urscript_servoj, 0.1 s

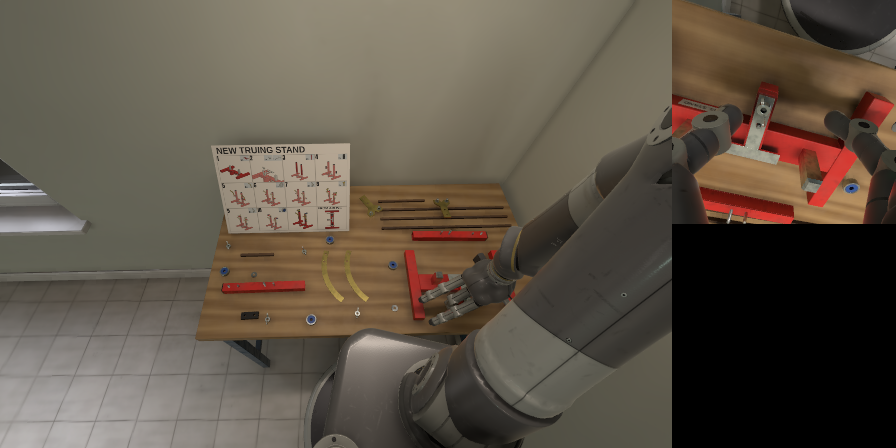R joints 25 20 1 145 -5 18 -145, 340 -124 95, 0 0 -100, -46 89 0, 74, tips 0 -50 176, 30 122 159, 0 48 178, -30 124 157. Torso joints 853. Base. Camera 7 173 859, 54 12 -83, 22 -98 0
servoj([0.4327, 0.3410, 0.0136, 2.5349, -0.0893, 0.3099, -2.5371])
rq_move(131)
set_thumb([0.000, -0.050, 0.176])
set_index([0.030, 0.122, 0.159])
set_middle([0.000, 0.048, 0.178])
set_ring([-0.030, 0.124, 0.157])
set_torso([0.853])
set_base([0.000, 0.000, 0.0000])

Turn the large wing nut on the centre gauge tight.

servoj([0.4565, 0.3668, 0.0165, 2.4860, -0.1003, 0.3337, -2.5598])
set_thumb([0.000, -0.050, 0.175])
set_index([0.030, 0.126, 0.155])
set_middle([0.000, 0.047, 0.179])
set_ring([-0.030, 0.124, 0.158])
set_base([0.000, 0.000, 0.0006])
